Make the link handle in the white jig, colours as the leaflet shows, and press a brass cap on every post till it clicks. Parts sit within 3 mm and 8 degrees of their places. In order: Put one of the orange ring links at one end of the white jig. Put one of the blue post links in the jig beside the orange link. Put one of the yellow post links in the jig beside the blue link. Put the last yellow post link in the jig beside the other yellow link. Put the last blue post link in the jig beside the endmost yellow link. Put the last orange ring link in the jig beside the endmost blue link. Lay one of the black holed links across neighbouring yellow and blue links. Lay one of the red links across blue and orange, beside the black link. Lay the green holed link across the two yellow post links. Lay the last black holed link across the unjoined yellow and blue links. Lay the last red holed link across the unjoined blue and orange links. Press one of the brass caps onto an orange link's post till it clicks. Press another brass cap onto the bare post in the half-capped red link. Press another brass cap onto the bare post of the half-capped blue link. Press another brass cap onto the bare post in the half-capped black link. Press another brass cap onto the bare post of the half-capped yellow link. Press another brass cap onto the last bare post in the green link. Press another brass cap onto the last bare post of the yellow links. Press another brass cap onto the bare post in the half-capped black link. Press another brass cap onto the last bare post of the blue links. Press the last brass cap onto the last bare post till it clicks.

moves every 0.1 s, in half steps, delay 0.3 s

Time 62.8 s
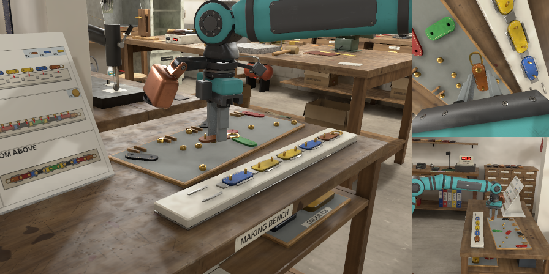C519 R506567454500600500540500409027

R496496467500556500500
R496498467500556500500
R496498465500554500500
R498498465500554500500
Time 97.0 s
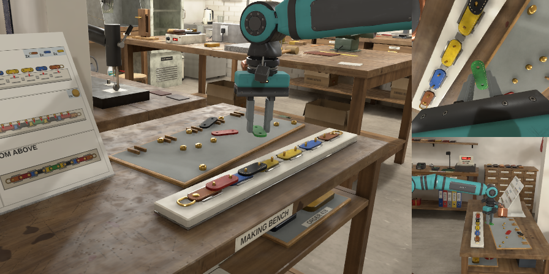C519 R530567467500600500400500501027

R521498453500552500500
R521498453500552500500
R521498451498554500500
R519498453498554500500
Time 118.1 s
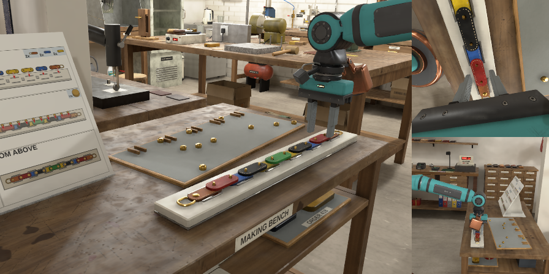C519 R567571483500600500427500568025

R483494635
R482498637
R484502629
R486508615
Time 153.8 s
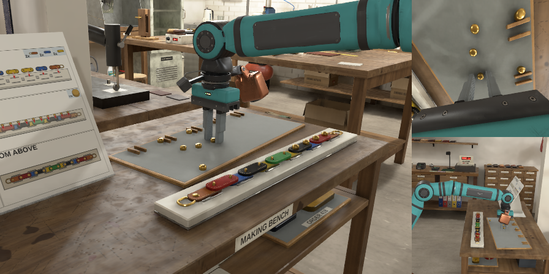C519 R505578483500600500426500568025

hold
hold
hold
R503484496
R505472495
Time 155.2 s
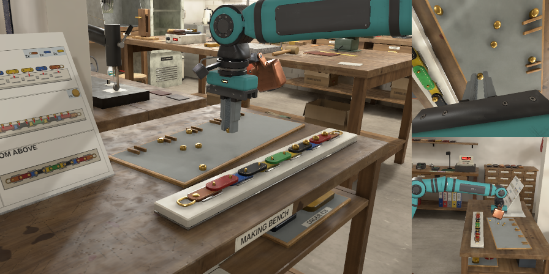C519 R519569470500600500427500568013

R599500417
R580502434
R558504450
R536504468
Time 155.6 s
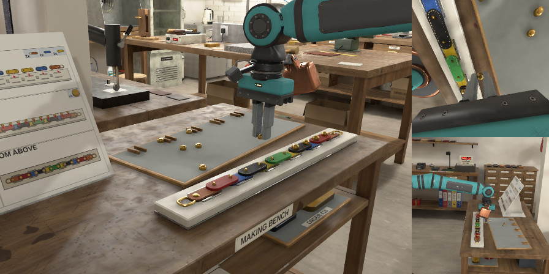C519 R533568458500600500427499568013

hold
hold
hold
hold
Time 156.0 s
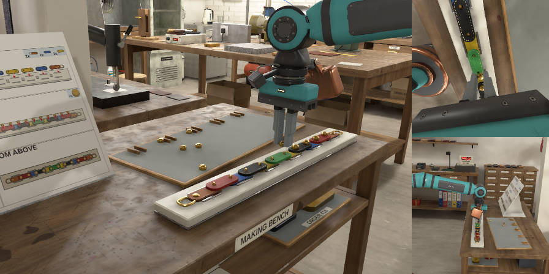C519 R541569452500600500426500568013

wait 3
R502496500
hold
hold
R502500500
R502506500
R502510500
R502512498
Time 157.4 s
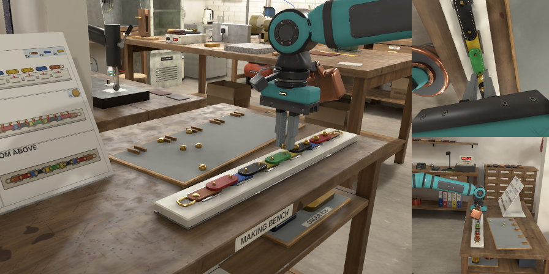C519 R541571452500600500427500568013

R502514498
R502514498
R502514498
hold
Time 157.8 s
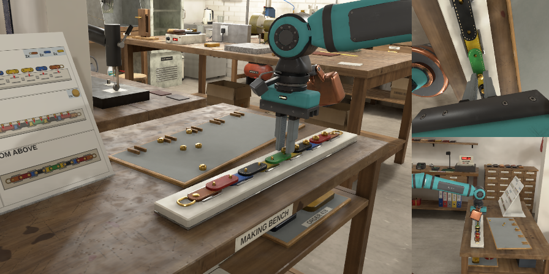C519 R541573452500600500426500568013

hold
hold
R502504500
R502498500500500500512
hold
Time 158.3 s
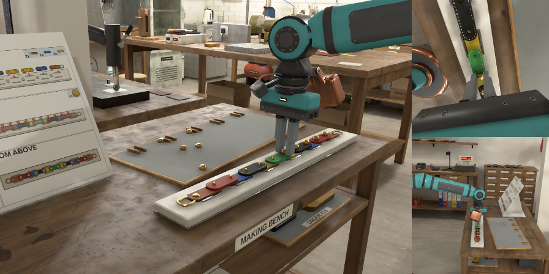C519 R541573452500600500426500568013

hold
hold
hold
R500496498
hold
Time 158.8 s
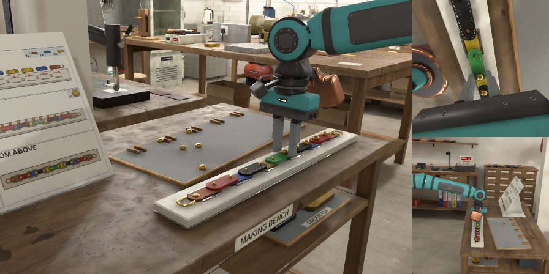C519 R541574453500600500426500568025

hold
R502486498
R500476500
R487470504
R469472513
R440480525
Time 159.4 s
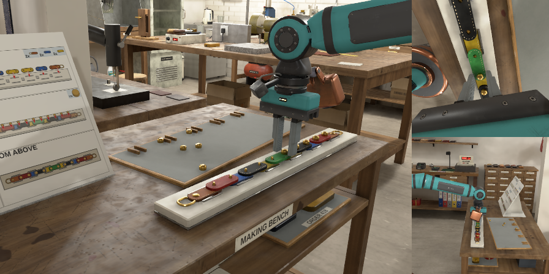C519 R541573452500600500426500568025

R414484537
R389490548
R372492555
R362496562
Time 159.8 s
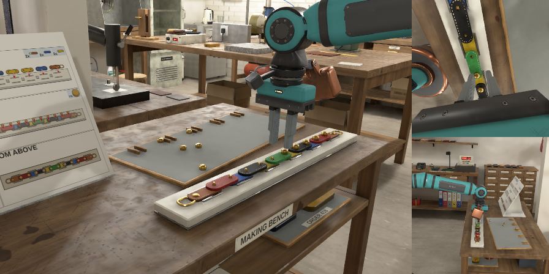C519 R536569455500600500426500568025

R360500563
R367504558
R380510553
R405514541
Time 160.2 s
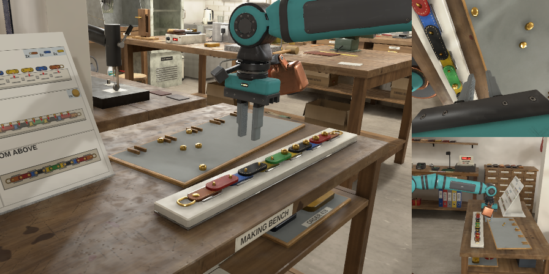C519 R517568463500600500426500568025

R429518529
R458514517
R478508508
hold
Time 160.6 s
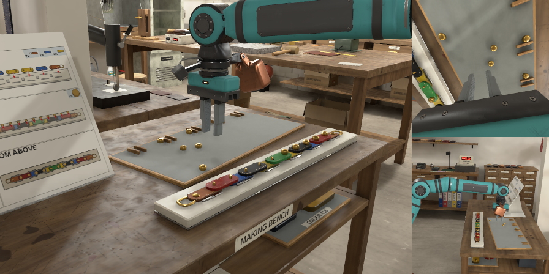C519 R500570471500600500426500568025

hold
hold
hold
R502512498
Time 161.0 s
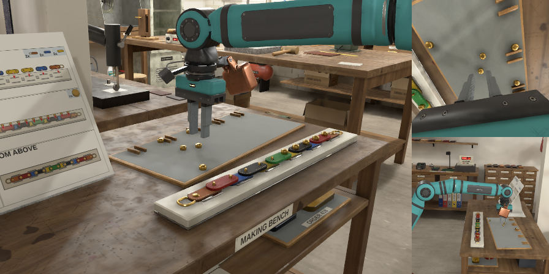C519 R496572473500600500426500568025

R502526498
R502534498
R500532498
R500524498
R500514498
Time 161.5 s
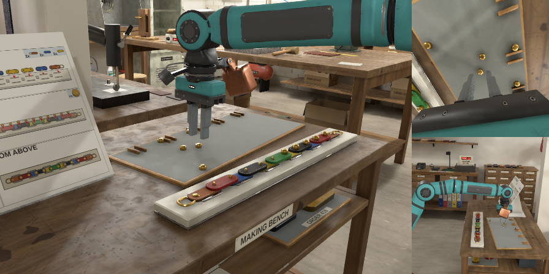C519 R496575473500600500426500568025

hold
R502502498
hold
R502498498500500500475
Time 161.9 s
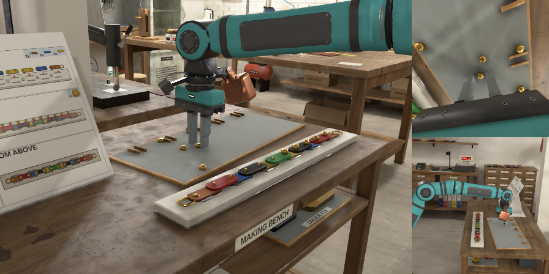C519 R496578473500600500426500568025

hold
hold
hold
hold
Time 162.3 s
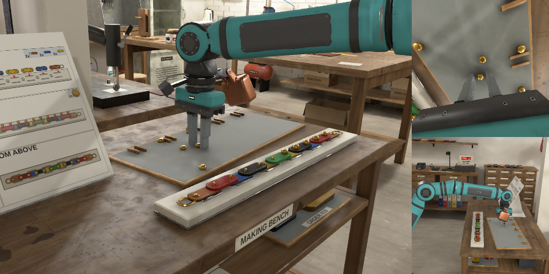C519 R496578473500600500426500568014

hold
R500486498
R503474496
R514458488
R528450479
R552450461
R573456445
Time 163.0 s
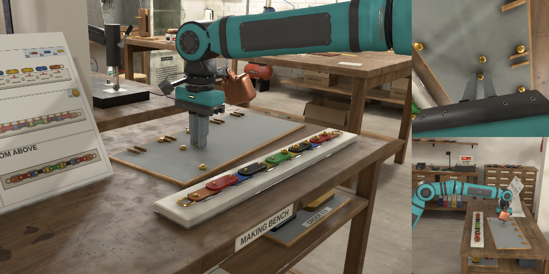C519 R496576472500600500426500568014

R595468428
R609480417
R618490412
R621494411
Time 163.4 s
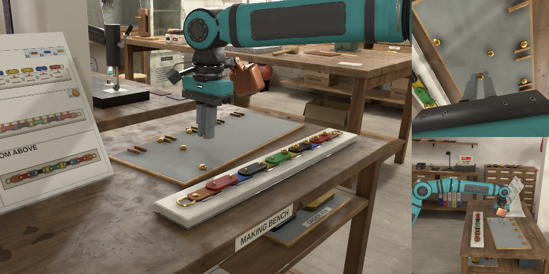C519 R503570467500600500426500568014

R614498416
R602500422
R581502438
R562504453
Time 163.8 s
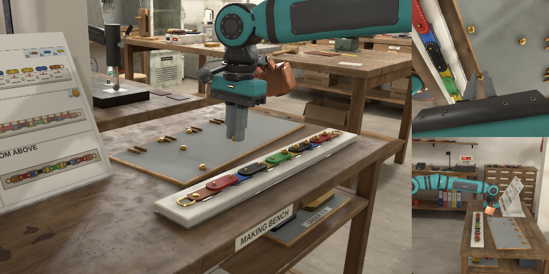C519 R520568455500600500427499568014

R538502471
hold
R509498494
hold
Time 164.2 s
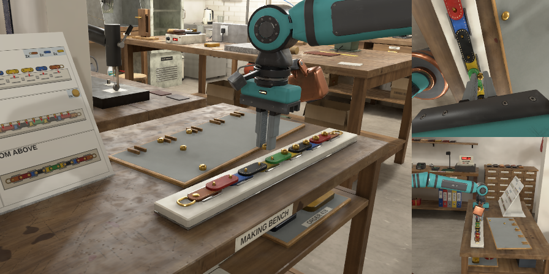C519 R532569445500600500426499568014

hold
R502498498
R502502498
R502506498
R502510500
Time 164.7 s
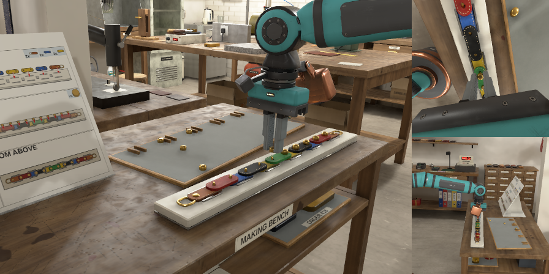C519 R534569444500600500426500568014

R502512500
R500514500
R500514498
R500512498
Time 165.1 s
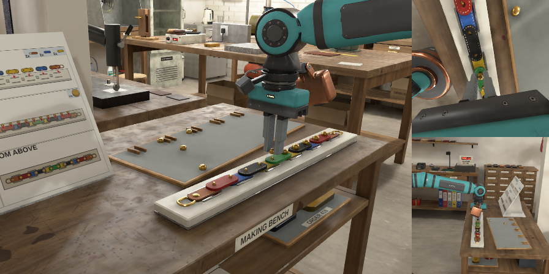C519 R534571444500600500426500568014

R502512498
R502512498
R502512498
R502512498
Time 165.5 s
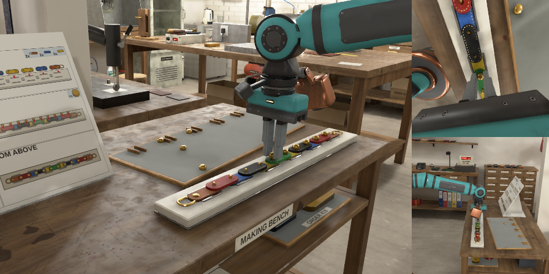C519 R534573444500600500426500568014

hold
hold
R502504500
R502498500500500498511
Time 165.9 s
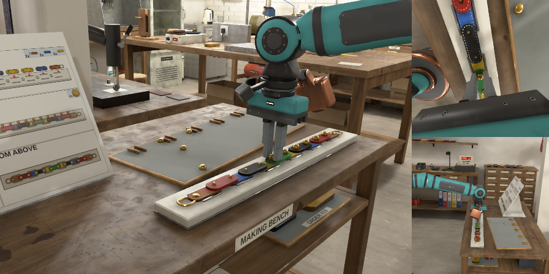C519 R534573444499600500426499568014

hold
R502498498500500500500
R502494498
hold
hold
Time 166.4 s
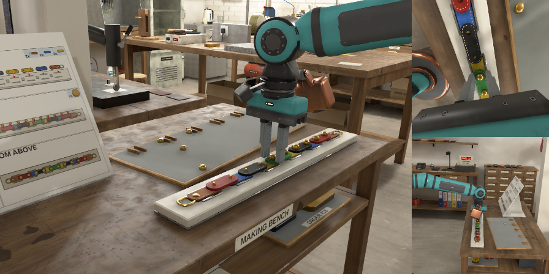C519 R534574444500600500426500568025

hold
R500486498
R500478500
R489472504
R475474512
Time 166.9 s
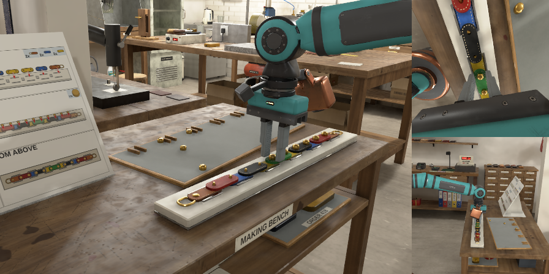C519 R534573444500600500427500568025

R450480525
R430484536
R410488546
R396492554
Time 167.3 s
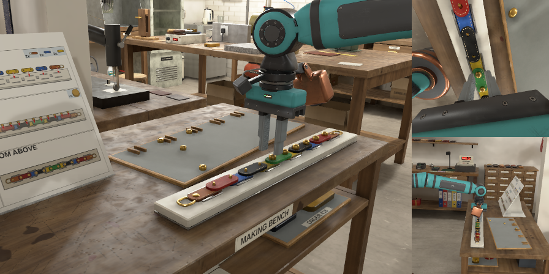C519 R531570446500600500426500568025

R387494558
R383496559
R383498561
R383500559
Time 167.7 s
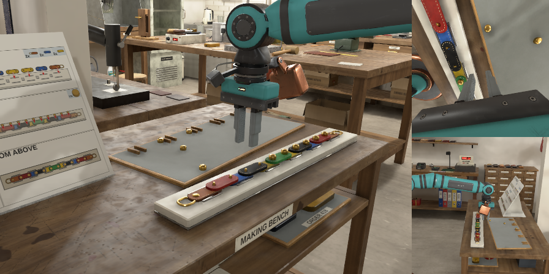C519 R516568453500600500426500568025

R390504557
R401510551
R421516540
R443518530
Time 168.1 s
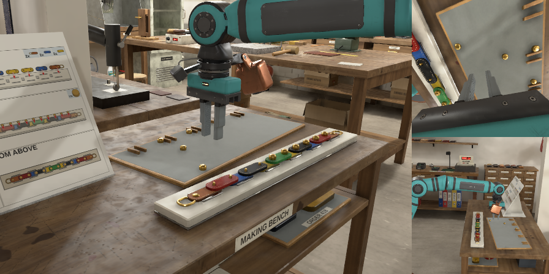C519 R499568462500600500426500568025

R466514516
hold
hold
R500498500
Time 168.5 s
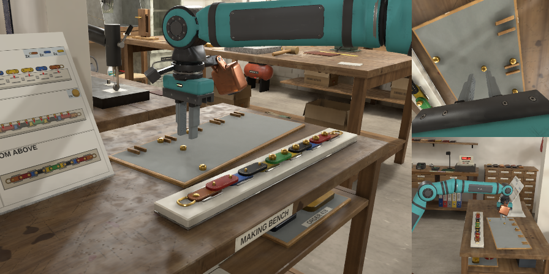C519 R488571468500600500426500568025

R500498500
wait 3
R502512498
R502524498
R502532498
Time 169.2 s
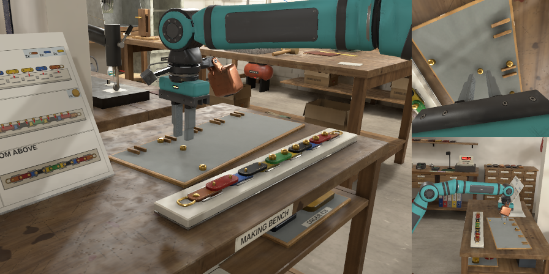C519 R487572468500600500426500568025

R500532498
R500524498
R500516498
hold
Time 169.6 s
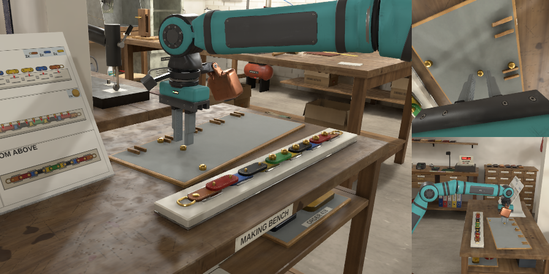C519 R487576468500600500426500568025

hold
hold
R502498498500500500475
hold
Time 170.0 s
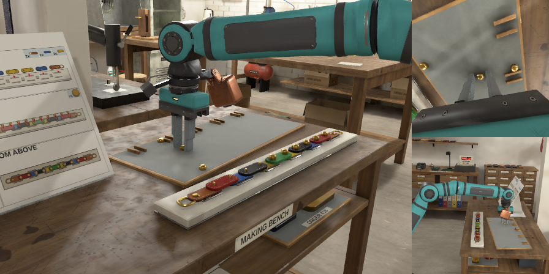C519 R487578468500600500426500568025

hold
hold
hold
hold
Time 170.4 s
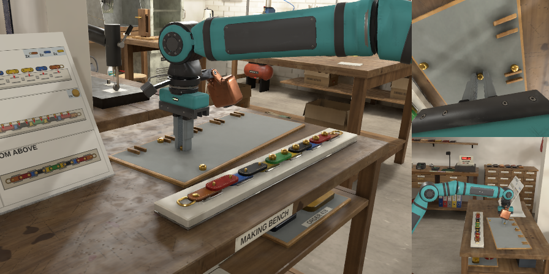C519 R487578468500600500426500568014

R502486498
R503474496
R514458488
R529450475
R553450457
R575456437
R596468420
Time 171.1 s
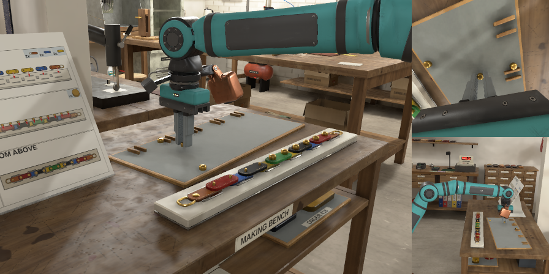C519 R489574467500600500427500568014

R611478407
R620488401
R623494399
R618498404
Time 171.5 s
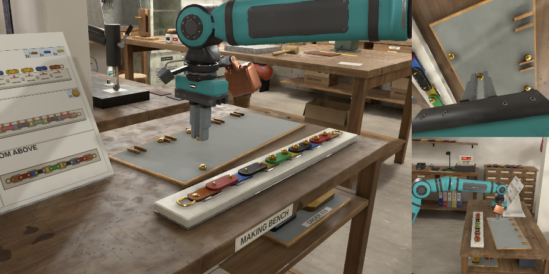C519 R503569455499600500427499568014

R608500414
R586504431
R563504449
R538504469
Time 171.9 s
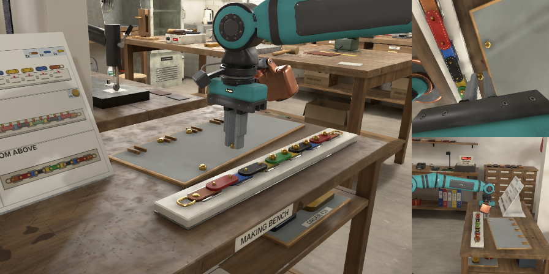C519 R518568443499600500427499568014

hold
hold
R505498497
hold
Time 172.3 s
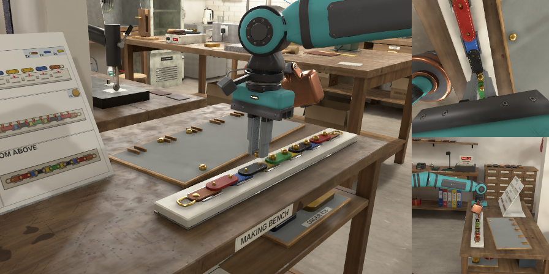C519 R526569436500600500426500568014

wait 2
R502502498
R502506500
R502510500
R502512500
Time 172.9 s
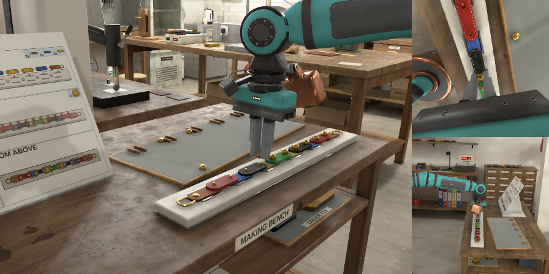C519 R526569436500600500426500568014

R502512498
R502512498
R502512498
R502512500
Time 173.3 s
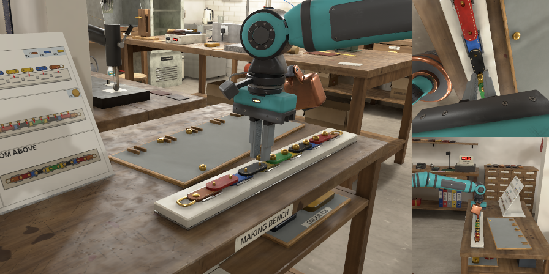C519 R526571436500600500426500568014

R502514500
R502514500
hold
hold
